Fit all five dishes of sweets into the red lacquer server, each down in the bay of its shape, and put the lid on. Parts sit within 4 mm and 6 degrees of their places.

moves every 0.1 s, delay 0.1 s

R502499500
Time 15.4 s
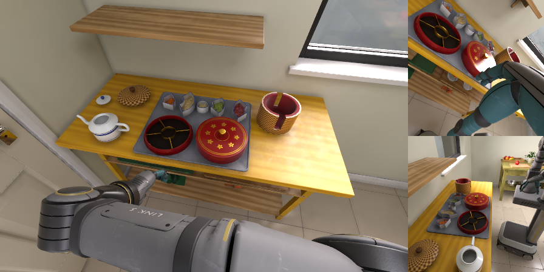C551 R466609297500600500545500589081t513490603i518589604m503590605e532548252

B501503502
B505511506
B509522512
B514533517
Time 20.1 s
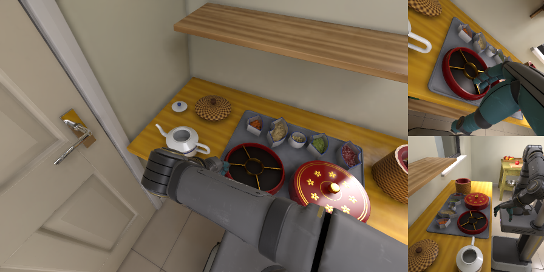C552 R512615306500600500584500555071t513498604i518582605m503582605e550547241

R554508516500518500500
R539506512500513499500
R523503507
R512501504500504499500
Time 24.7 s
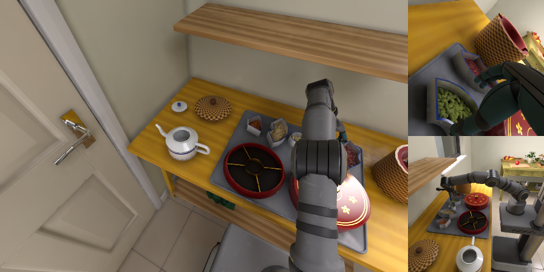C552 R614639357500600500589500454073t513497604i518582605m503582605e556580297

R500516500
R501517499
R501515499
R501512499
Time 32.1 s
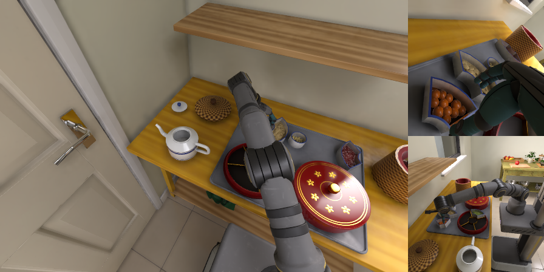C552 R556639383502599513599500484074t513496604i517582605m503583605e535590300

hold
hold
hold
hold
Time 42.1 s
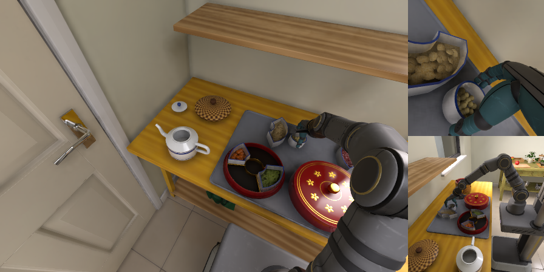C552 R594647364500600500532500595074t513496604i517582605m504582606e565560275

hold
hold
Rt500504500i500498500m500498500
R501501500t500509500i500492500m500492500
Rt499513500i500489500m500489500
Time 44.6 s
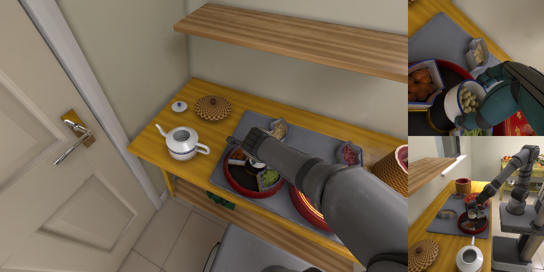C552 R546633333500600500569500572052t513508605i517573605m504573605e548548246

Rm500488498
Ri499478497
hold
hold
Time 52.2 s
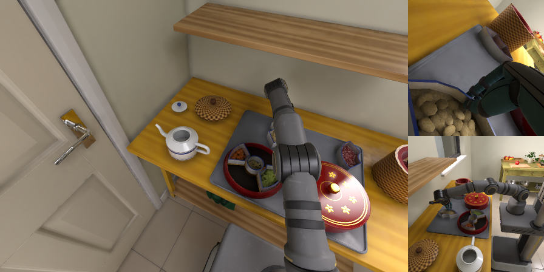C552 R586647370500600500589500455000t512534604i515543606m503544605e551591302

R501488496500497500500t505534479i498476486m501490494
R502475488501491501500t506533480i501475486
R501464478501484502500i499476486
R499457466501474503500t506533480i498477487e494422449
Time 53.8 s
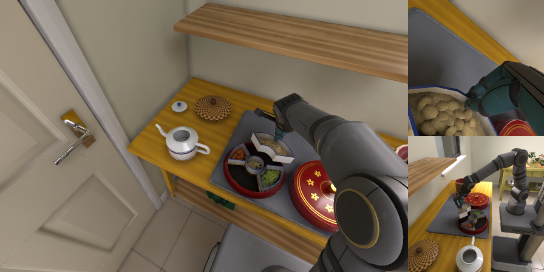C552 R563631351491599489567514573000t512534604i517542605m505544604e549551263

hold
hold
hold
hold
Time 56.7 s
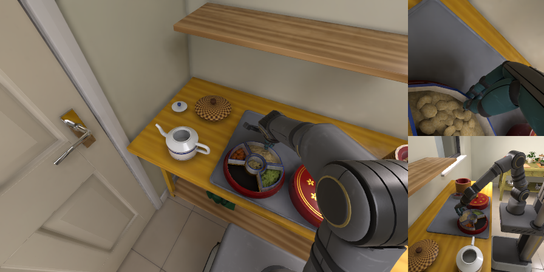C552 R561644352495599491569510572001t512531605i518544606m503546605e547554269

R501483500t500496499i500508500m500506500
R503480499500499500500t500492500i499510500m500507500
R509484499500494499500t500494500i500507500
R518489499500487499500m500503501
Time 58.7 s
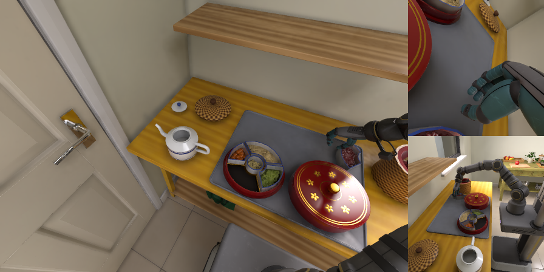C552 R625639349507599511416500554016t512525604i518553605m503553605e597579269

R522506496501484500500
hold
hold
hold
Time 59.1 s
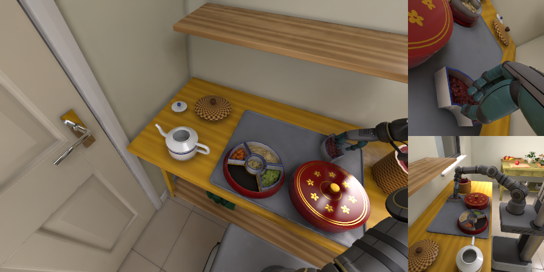C552 R628640348506599512411500545016t512525604i518553605m503553605e600588274

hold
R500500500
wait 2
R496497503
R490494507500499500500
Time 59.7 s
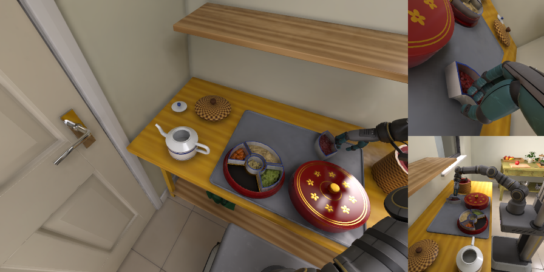C552 R628640348506599512411500545016t512525604i518553605m503553605e600588274

R480490515
R471489523500498500500
R464494528
R463502529500498500500
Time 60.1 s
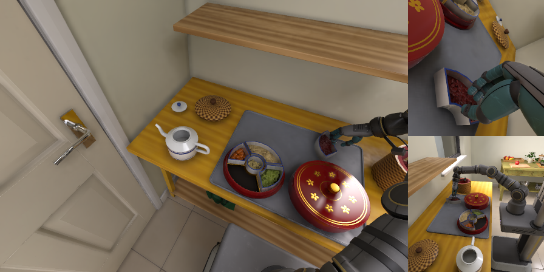C552 R621637353506599512410500544016t512525604i518553605m503553605e597587276

R468507524
R476509518
R486506510501499500500
hold
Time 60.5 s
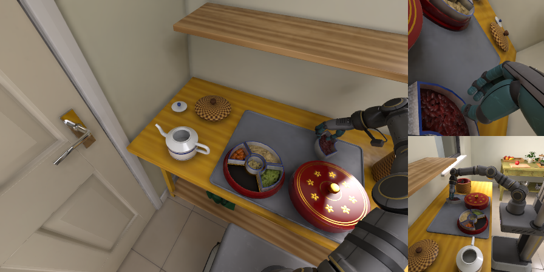C552 R613640360506599512410500543016t512525604i518553605m503553605e595586279

R498501502
hold
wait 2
R500502499
R500506499
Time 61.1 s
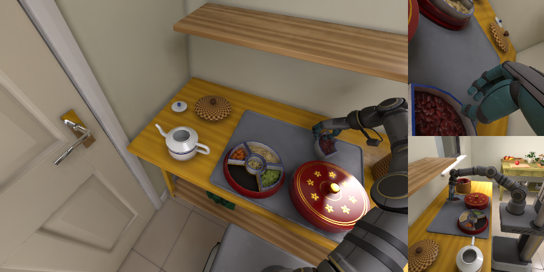C552 R612640360506599513409500542016t512525604i518553605m503553605e594586279

R501512499
R501517500
R501517500
R500514500
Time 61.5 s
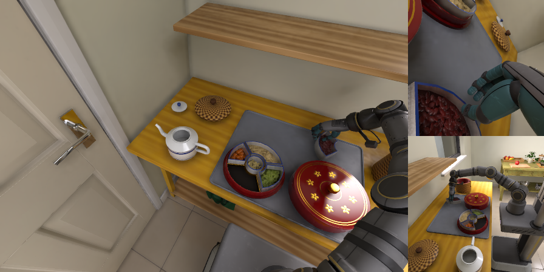C552 R612643360506599513409500542016t512525604i518553605m503553605e595588279

hold
R500504500
hold
hold
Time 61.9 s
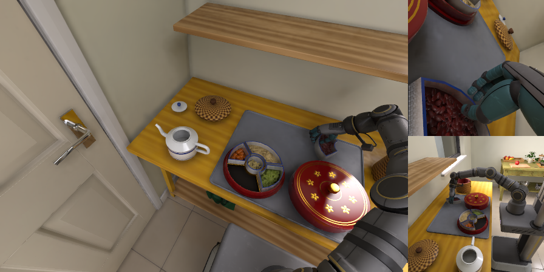C552 R612646360506599513409500542016t512525604i518553605m503553605e595588279

hold
R500500500t500501501i500498501m500497500
R500501500t500504501i500496501m500495500
Rt500504500i500495500m500494500
Rt500506500i500493500m500494500
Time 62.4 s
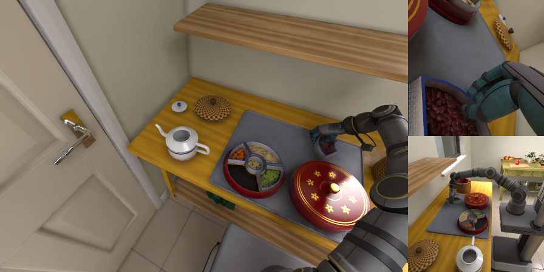C552 R612647360506599513409500542012t512526605i518551606m503550606e595588280

Rt500506500i500493500m500494500
Ri500493500m500494500
Rt500501500i500496499m500499500
R500499499t501510496i499492496m500497498
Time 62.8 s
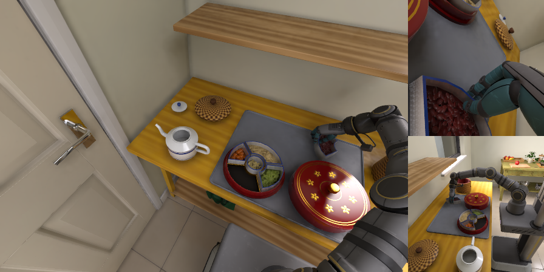C552 R612647360506599513409500542000t512531605i518544606m503544606e595588280

R496497499500499500500t503523489i498485492m501494495
R490494499500497499500t505533480i498479487m501489493
R475487499499492499500t505531481
R459482498499486498500t505531482i497478488
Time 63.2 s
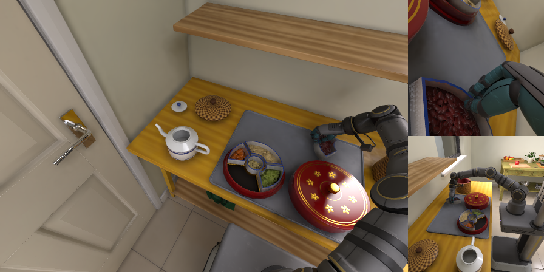C552 R610646360506599513408500540000t512534604i517543605m502543604e595586279

R442476495499480498500
R429474492499476498500
R423473487499474498500
R421473482499472498500
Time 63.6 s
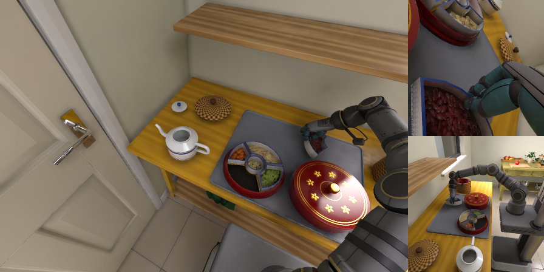C552 R591639358505599513402503519000t512534604i518542605m502542604e589577278

R423475477500472497500
R425477472500471497500
R427482467500472497500
R429488463500471498500
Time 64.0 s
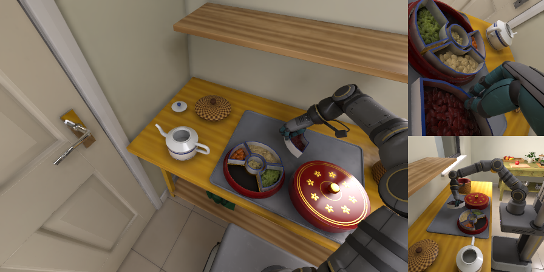C552 R568632351504599515401506490000t512534604i518542605m502542604e582567274

R432493458500472498500e480476483
R434497454500471498500
R437499449500472498500
R440500445501472498500
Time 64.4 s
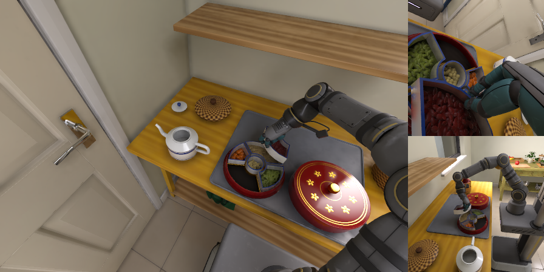C552 R550630340502599516407508465000t512534604i518542605m502542604e576560268

R445502443501473498500
R452503445501475498500
R462504454500480498500
R474504466500486499500
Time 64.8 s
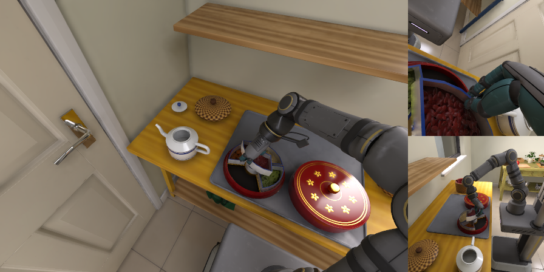C552 R533631323500598518420511440000t512534604i518542605m502542604e567553261

R485502479
R493501489500496500500
R498500496500498500500
hold
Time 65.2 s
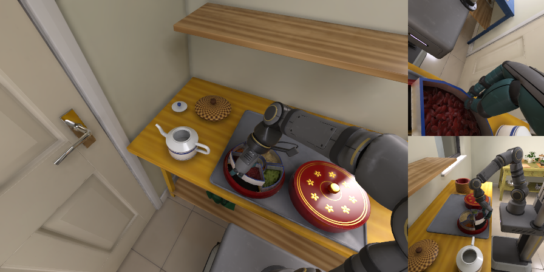C552 R528632317499598518427512433000t512534604i518542605m502542604e564552259

Rt504531481i497478487
R501499500
hold
R501500500497500499500
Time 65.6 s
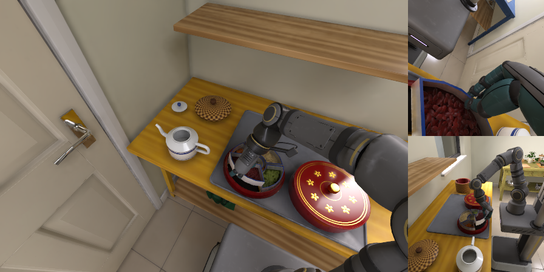C552 R528632316499598518427511433000t512534604i518542605m502542604e564552259

R501503501495501497500
R501510501
R500517501497501498500
R500522500
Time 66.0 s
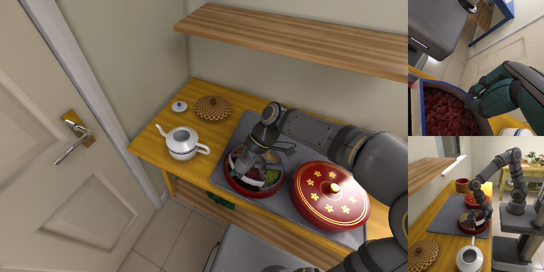C552 R528634317502599513427510433000t512533604i518542605m502542604e566553262

R500524500
R500520500
R500516499
R500513499
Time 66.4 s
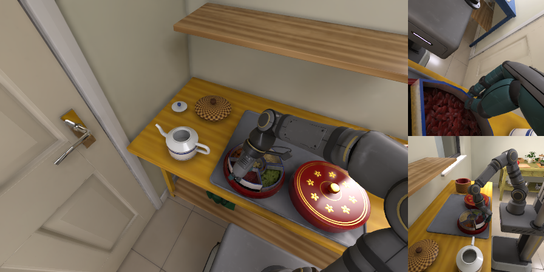C552 R528640317502599513427510433000t512533604i518542605m502542604e569556265

R500512499
R501511500
R501509500
hold
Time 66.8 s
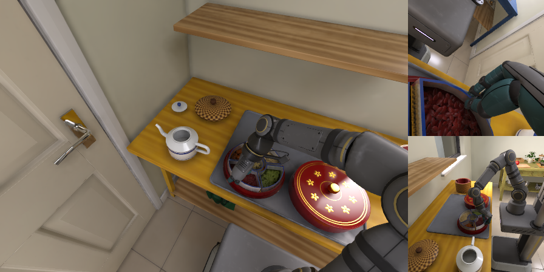C552 R528644316502599513427510433000t512533604i518542605m502542604e570557267

R501503500
hold
R501500500
hold
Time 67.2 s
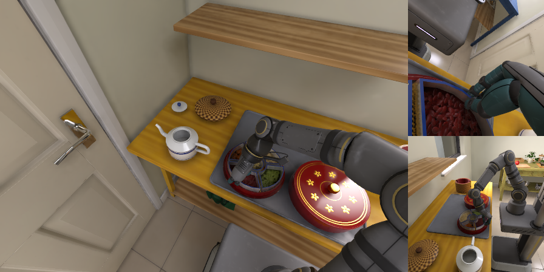C552 R528645316502599513427510433000t512533604i518542605m502542604e570557268

hold
Rt501517493i498488495m502495498
R501499500t500500501i500499500m500499500
Rt500499500i499501500m500501500
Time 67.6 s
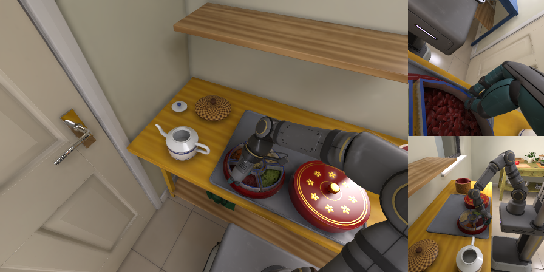C552 R528645316502599513427510433000t512532604i521541605m502542604e570557268

R501498500t500500499i497503500m499502500
R501494500t500500499i499503500m499503500
R500489500t500499499i500503499m499503499
R500482500t500494500i500508500m500508500
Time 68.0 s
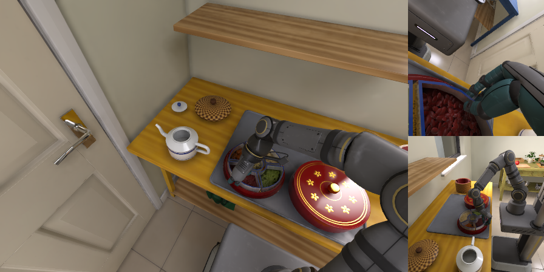C552 R528644316502599513427510433002t512530604i518544605m501544604e570556267

R500478500t501494500
R501482500t501496500m502506501
Rt501500500i499503500
R501495500m502501501
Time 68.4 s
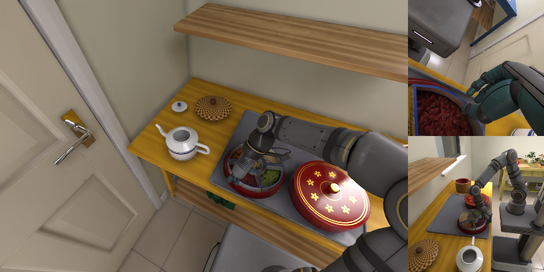C552 R528638316502599513427510433014t512525604i518552605m502552605e568555264

Rt500501501
hold
hold
R507495499499501500500t500497500i500503500m500503500
R515490498499503500500t500491500i500509500m500509500
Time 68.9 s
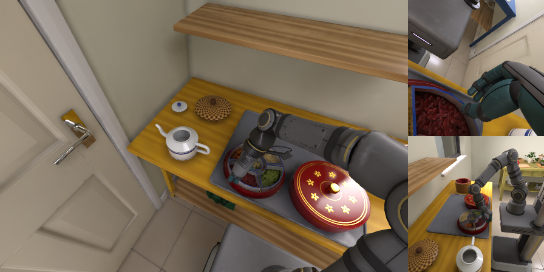C552 R528638317502599513426510433015t512526605i517553605m503553605e568555264

R531482496498508501500t500486500i500514500m500514500
R546477495498512501500
R560479493497516501500
R570484491496519501500
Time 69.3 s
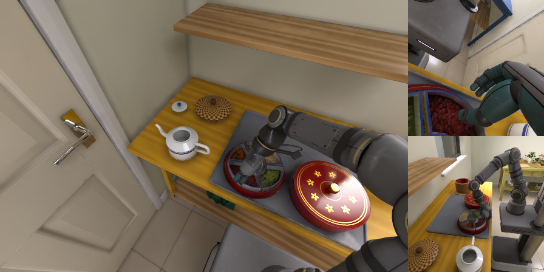C552 R539632315502599511420508441041t512513605i518566605m503566605e566552257

R576491490496520501500
R579495490496521501500
R579498489496521501500
R580499489496521502500
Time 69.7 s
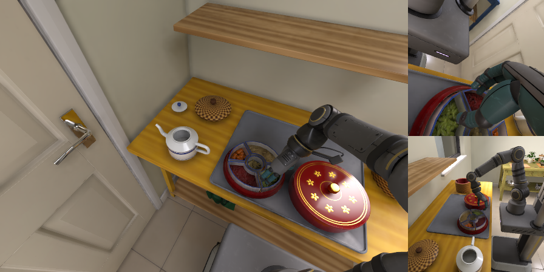C552 R562630313503600507409505459043t512512605i518567605m503567605e569551253

R580500489496522502500
R580500490496522502500
R575501490496520502500
R568501491497518501500
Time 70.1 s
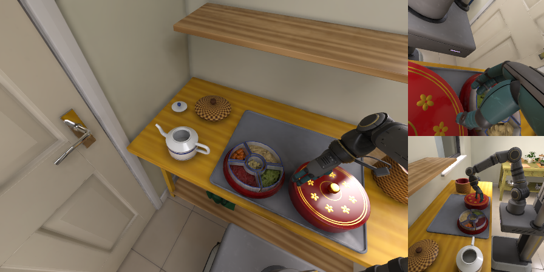C552 R586630310501600502402501480043t512512605i518567605m503567605e578555252

R554502492498514501500
R539502494498511501500
R523502497
R512501499
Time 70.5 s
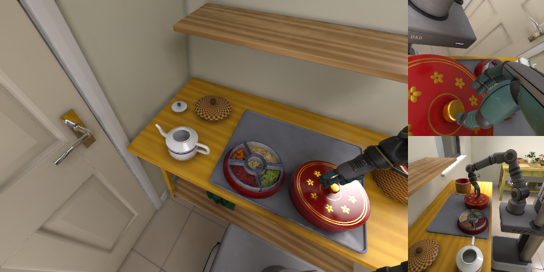C552 R599630307500600500400500492043t512512605i518567605m503567605e584559251

hold
hold
hold
hold
R500502500
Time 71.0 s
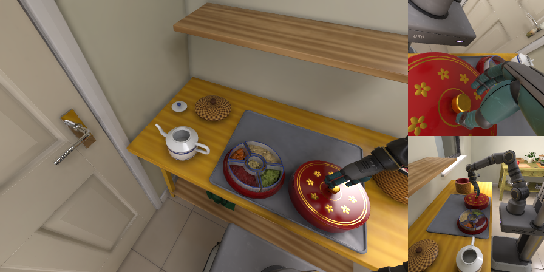C552 R601631307500600499400500494043t512512605i518567605m503567605e585559251

R500505500501500499500
R500510500
R500514500
R500517500500500500500
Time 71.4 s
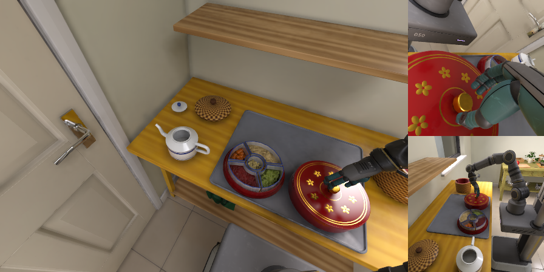C552 R601634307500600500400500494043t512512605i518567605m503567605e585560251

R500517500
R500515500
R500512500
hold
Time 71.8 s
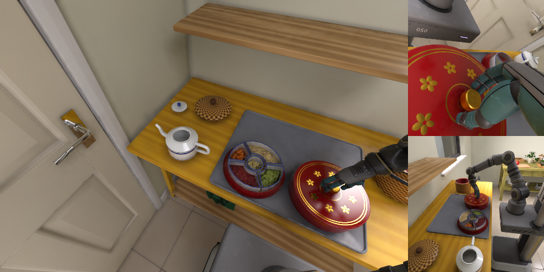C552 R601638307500600500400500494043t512512605i518567605m503567605e587561252

hold
hold
hold
R501501500t500504500i500497500m500497500
Rt500509500i500492500m500491500
